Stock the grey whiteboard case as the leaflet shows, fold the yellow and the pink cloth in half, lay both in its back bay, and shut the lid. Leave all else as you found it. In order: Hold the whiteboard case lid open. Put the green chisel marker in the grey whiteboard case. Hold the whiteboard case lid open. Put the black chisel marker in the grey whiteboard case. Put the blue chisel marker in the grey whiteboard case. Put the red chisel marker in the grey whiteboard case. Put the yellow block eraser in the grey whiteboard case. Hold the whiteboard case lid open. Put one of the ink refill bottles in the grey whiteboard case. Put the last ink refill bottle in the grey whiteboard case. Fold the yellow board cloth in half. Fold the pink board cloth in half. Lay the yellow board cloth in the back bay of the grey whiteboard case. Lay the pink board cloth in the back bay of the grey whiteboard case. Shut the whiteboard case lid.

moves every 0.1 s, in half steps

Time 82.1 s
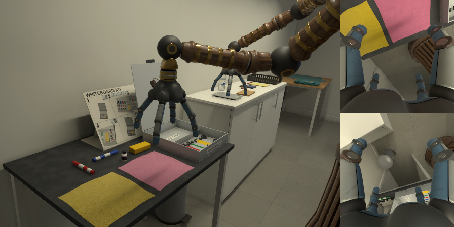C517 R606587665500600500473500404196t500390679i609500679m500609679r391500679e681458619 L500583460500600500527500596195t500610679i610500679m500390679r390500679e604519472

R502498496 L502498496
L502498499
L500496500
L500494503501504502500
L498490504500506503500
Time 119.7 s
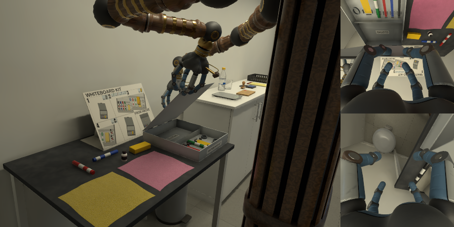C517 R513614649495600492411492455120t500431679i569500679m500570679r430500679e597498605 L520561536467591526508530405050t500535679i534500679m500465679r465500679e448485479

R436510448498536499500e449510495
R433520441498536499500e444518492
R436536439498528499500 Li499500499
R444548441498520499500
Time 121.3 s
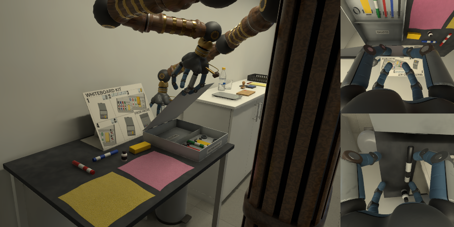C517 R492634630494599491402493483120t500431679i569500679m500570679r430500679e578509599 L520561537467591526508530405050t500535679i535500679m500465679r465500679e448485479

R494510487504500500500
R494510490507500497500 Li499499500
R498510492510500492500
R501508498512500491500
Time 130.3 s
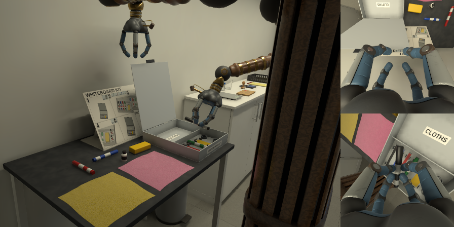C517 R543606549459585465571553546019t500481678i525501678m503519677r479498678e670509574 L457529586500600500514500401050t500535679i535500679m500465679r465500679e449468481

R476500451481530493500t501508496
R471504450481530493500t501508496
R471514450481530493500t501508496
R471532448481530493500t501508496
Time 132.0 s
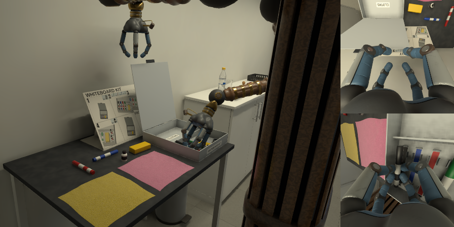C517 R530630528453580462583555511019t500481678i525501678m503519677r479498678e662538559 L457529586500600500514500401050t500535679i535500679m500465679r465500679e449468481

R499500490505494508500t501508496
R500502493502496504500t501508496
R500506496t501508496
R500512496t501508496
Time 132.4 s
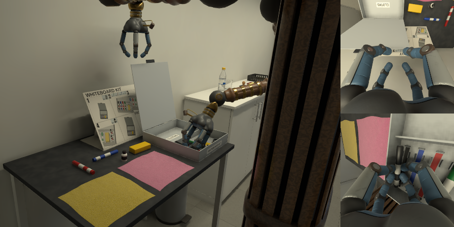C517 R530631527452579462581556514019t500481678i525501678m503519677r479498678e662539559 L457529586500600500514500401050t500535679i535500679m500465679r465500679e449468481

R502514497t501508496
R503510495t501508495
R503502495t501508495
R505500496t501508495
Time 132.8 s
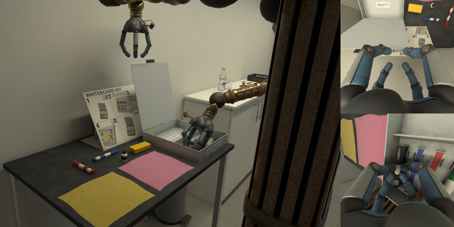C517 R531633526452579462582556514018t500481678i525501678m503519677r479498678e662539558 L457529586500600500514500401050t500535679i535500679m500465679r465500679e449468481

Rt501506497i495496498m496491495r503504498
Rt500502499i498499499m498497498r501502499
Rt500499500i501500500m500501500r499500500
Rt500499500i501500500m500502500r499501500
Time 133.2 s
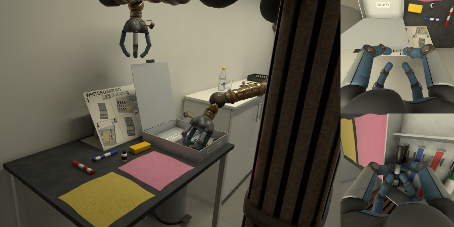C517 R531633526452579462582556514020t500479679i526501678m503518677r478496678e662539558 L457529586500600500514500401050t500535679i535500679m500465679r465500679e449468481

Rt500499500i502500500m500503500r498501500
R501500498t500498499i503500500m500504500r497502500
Rt500493499i507499500m499509501r494502500
Rt500488499i509499500m498516502r490503500
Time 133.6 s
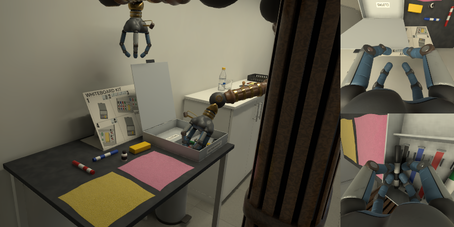C517 R531633526452579462582556514025t500474678i530501678m503518675r474498678e662539558 L457529586500600500514500401050t500535679i535500679m500465679r465500679e449468481

Rt500491501i506499501m497519504r489503501
Ri502499501m497522505r489503501
Rt500495503i498500501m499523507
R505502499t500494503i498500500m501524507
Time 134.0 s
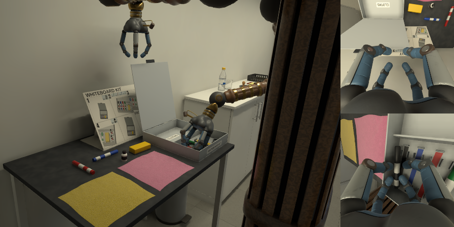C517 R531632527452579462582556514033t500471677i533500679m497523674r467503678e662539558 L457529586500600500514500401050t500535679i535500679m500465679r465500679e449468481

R508502502501500503500m502525507r495498502
Rt500493502m503526507
Rt500494502m504527508
Rt500494502m505528508r499497501
Rm506529508r500497501
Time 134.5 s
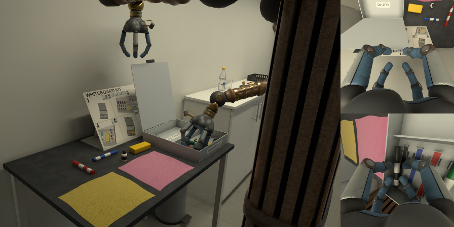C517 R531632527452579463582556514039t500469678i533500679m496526676r464502679e662538558 L457529586500600500514500401050t500535679i535500679m500465679r465500679e449468481

R507504500m507530507r501496501
R509492501t500494502m508531507
R510480503498500499500t500499501i497500500m506515505r503498500
R504480500491500495500t500508500i492500500m504496502r508500499
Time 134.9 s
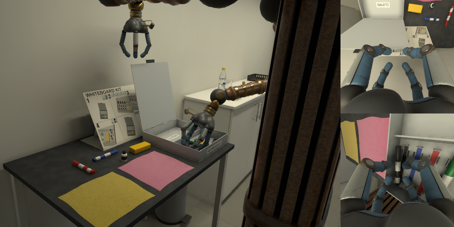C517 R532628528453580462583555512055t500466680i531500679m501540681r466499680e663537559 L457529586500600500514500401050t500535679i535500679m500465679r465500679e449468481

R496488495485502491500t500514499i488500500m501486499r514501499
R488492488479504488500t500514499i488500499m498481497r513501499
R487496487479504485500t500512500i488500500m499483498r513501500
R490502489484502488500t500502499i496500498m500493497r504500498
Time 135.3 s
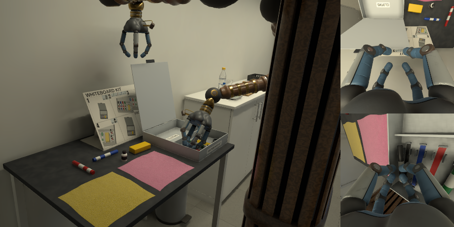C517 R530627526459577452588548502018t500483679i518500679m500520679r481500679e658538563 L457529586500600500514500401050t500535679i535500679m500465679r465500679e449468481

R493506489489502491500t500505497i491500496m500490495r508500496e474506517
R496510491t500502500i498500500m500496500r503500500
R497514493498500499500t500502500i498500500m500499500r502500500
R498512496t500503499i497500499m500497499r504500498
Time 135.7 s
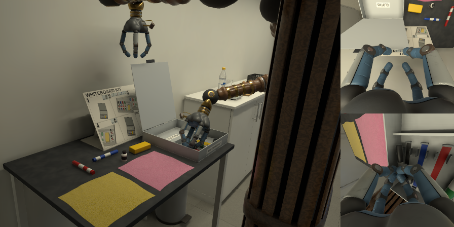C517 R529629525461576449589545500007t500485678i511498675m498512675r485500678e654539565 L457529586500600500514500401050t500535679i535500679m500465679r465500679e449468481

R494508499t500505497i496501498m501497498r508500496
R493506500t500506497i495502498m502496498r508500495
R493506500t500506497i495501498m502495498r508501496
R494506499
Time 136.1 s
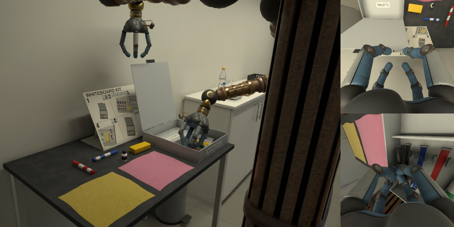C517 R528630526461576449589545500004t500487677i509499674m498510674r488499676e653540565 L457529586500600500514500401050t500535679i535500679m500465679r465500679e449468481

R494506499
R493508500r507501496
R493508500
Rt500500501i504501503m502504503r500501501
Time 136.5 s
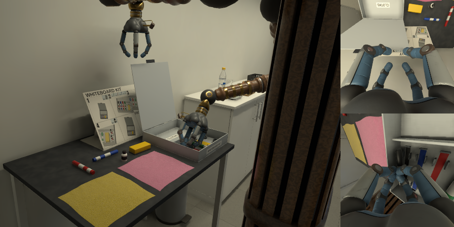C517 R527630527461576449589545500004t500487677i508499674m498510674r487499676e652540566 L457529586500600500514500401050t500535679i535500679m500465679r465500679e449468481

R498506499i504502503
R502496501t500499500r500501500
R507486504t500500499i504502502m502504502
R513486505t500496500i507501502m501507502r497501500
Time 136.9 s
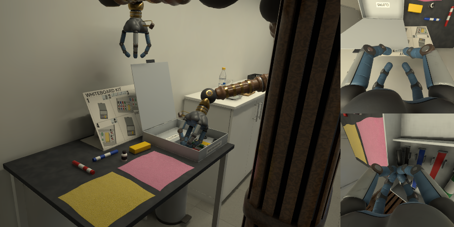C517 R527628528461577449589545500009t500485678i512500677m499514677r487499677e653539566 L457529586500600500514500401050t500535679i535500679m500465679r465500679e449468481

R519490504t500488501i514501502m500513502r487501501
R523496500t500483501i519500502m500517502r482500502
R522500499m501514502r484500502
R513500498
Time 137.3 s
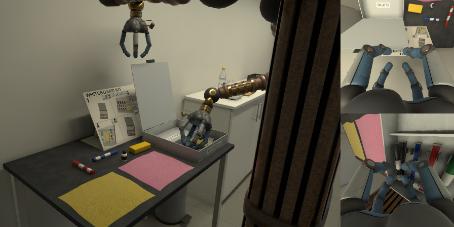C517 R532628528461577449589545500042t500469679i530500678m500530679r470500679e657537565 L457529586500600500514500401050t500535679i535500679m500465679r465500679e449468481

hold
hold
Rm500501500
R501498498t500503500i497500500m500497500r504500500
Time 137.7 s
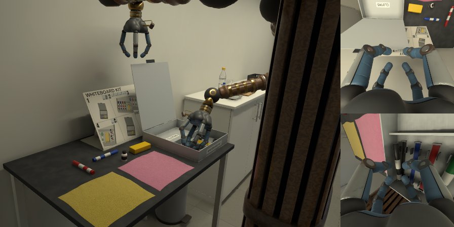C517 R532628528461577449589545500045t500468679i532500679m500532679r468500679e657537565 L457529586500600500514500401050t500535679i535500679m500465679r465500679e449468481

R497498501t500508500i492500500m500491500r510500500
R493496500t500512500i488500500m500487500r513500500
R488496497t500512500i488500500m500487499r514500499
R484498495t500504500i496500500m500497499r504500499
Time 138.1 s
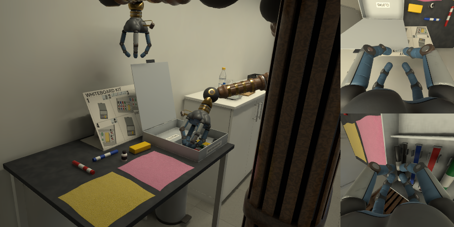C517 R530627529461577449589545500020t500481679i520500679m500519679r481500679e656537566 L457529586500600500514500401050t500535679i535500679m500465679r465500679e449468481

R484498493t500504498i493500497m500493497r508500496
R484498493t500502500i497500500m500498500r503500500
R486502492t500501500i498500500m500499500r502500500
R489506491500502500500t500503499i495500498m500496498r504500498
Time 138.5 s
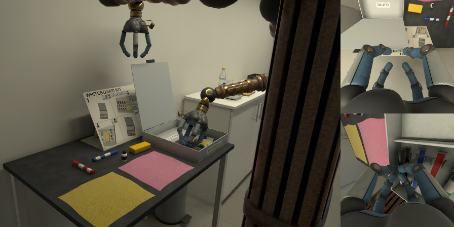C517 R526628528461577449589545500016t500482678i517500679m500517678r484500678e653539566 L457529586500600500514500401050t500535679i535500679m500465679r465500679e449468481

R491512492t500501500i498500500m500499500r501500500
R495514492i498500499m500499500r501500500
R502512492t500502499i497500498m500497498r504500498
R506508490t500506497i493500497m501494497r510500495
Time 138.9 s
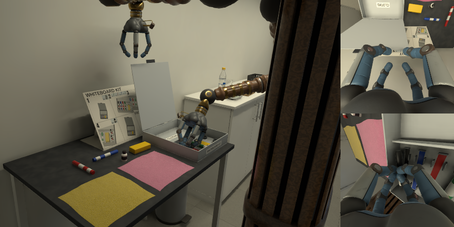C517 R526630527461577449589545499007t500485677i512499675m499511675r487499677e652541565 L457529586500600500514500401050t500535679i535500679m500465679r465500679e449468481

R506506485i493501497m501494498r510501495
R506504485r508501496
R506504485t500499501i502501502m501503502r500501500
R506506485
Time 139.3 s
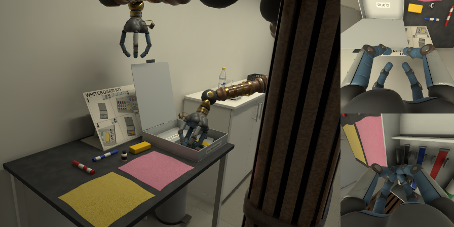C517 R528630526460577449589545499005t500485678i511498675m500510675r488499677e653540565 L457529586500600500514500401050t500535679i535500679m500465679r465500679e449468481

R507506484m500503502
R507508484
Rm500503502
R500504488t500501499r502501499
